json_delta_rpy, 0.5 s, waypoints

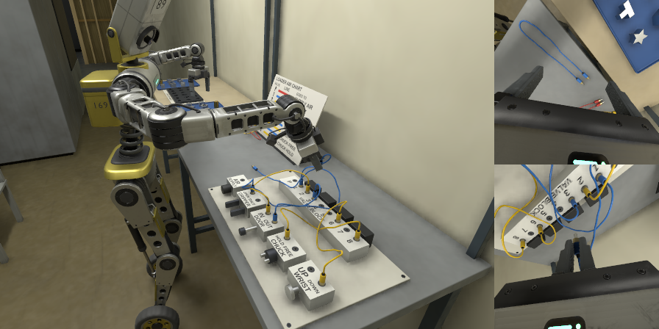R 588 -412 1076, 50 15 -85, 8 97 21, 11. L 260 440 1067, 0 0 -100, 64 77 0, 110. Base. Camera 282 -1121 1491, 12 86 -49, 99 -14 0

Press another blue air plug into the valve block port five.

{"right": {"position": {"x": 30.0, "y": -45.4, "z": -79.3}, "rotation": {"roll": -12.1, "pitch": -5.4, "yaw": 5.9}, "grip": 0.00}, "left": {"position": {"x": 0.2, "y": 0.0, "z": 0.2}, "rotation": {"roll": 0.0, "pitch": -0.2, "yaw": -0.5}}, "base": {"forward": -0.7, "left": 0.0, "turn_left": 0.0}}
